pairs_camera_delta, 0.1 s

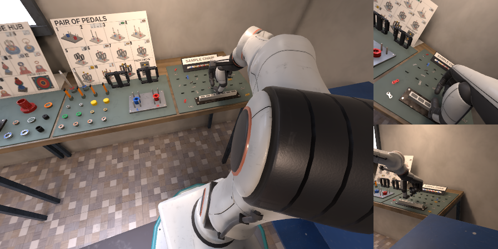R 128 -168 726, -5 61 79, -25 -78 58, 2, tips 24 50 155, 25 84 157, 9 61 102, -14 56 92, -30 56 84. Base. Camera 510, -1 -62 -78

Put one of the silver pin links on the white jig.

position x=+43 y=-11 z=+7 rotation rx=+0.1 ry=+5.2 rz=+5.8 grip=+1 thumb thumb_x=+0 thumb_y=-1 thumb_z=+0 index index_x=+0 index_y=+1 index_z=+0 middle middle_x=+0 middle_y=+0 middle_z=+2 ring ring_x=+0 ring_y=+1 ring_z=+2 little little_x=+0 little_y=+0 little_z=+0 | base forward=+0 left=+0 turn_left=+0.0
